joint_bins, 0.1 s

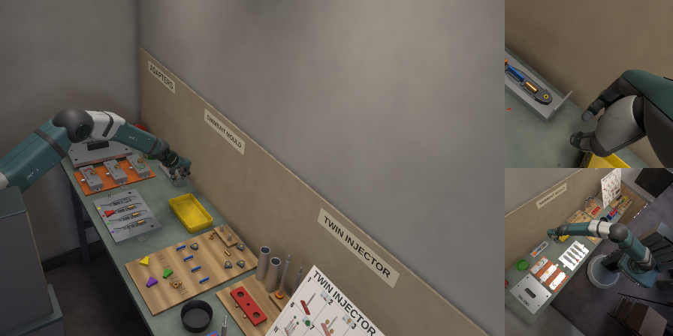R joints 73 56 74 12 14, 292 -679 86, 14 2 -99, 11 -99 0, 10, tips 15 29 124, 15 64 126, 6 43 74. Torso joints 628. Base. Camera -884 -82 1069, 64 -52 -57, -57 -82 12

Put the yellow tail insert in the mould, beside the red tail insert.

128 128 128 128 128 24 128 128 128 128 128 128 128 128 128 128 112 128 128
